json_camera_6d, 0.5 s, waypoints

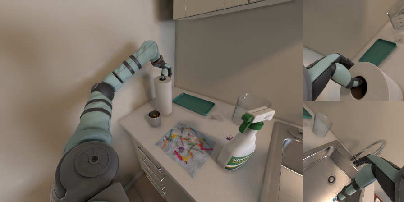R 516 138 73, 10 83 55, 74 -43 52, 81, tips 13 -10 103, 18 89 104, 3 90 105. L 91 -129 607, 11 83 55, -74 44 -51, 25, tips 13 -20 104, 18 -57 105, 3 -58 105. Base. Head 48 28. Camera 1373, -11 -83 -55
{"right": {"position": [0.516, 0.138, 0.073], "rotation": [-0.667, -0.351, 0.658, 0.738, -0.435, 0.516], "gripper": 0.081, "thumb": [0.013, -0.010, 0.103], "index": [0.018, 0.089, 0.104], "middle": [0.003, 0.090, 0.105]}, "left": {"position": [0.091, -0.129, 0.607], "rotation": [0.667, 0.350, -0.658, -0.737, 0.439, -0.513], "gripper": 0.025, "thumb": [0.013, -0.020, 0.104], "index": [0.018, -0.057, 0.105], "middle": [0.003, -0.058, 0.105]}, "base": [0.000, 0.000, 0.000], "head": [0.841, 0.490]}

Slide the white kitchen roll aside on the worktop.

{"right": {"position": [0.514, 0.138, 0.073], "rotation": [-0.667, -0.352, 0.657, 0.738, -0.435, 0.516], "gripper": 0.081, "thumb": [0.013, -0.010, 0.103], "index": [0.018, 0.089, 0.104], "middle": [0.003, 0.090, 0.105]}, "left": {"position": [0.175, -0.117, 0.573], "rotation": [0.666, 0.349, -0.659, -0.738, 0.439, -0.513], "gripper": 0.010, "thumb": [0.014, -0.036, 0.100], "index": [0.018, -0.048, 0.102], "middle": [0.004, -0.053, 0.103]}, "base": [0.001, 0.000, -0.001], "head": [0.840, 0.489]}
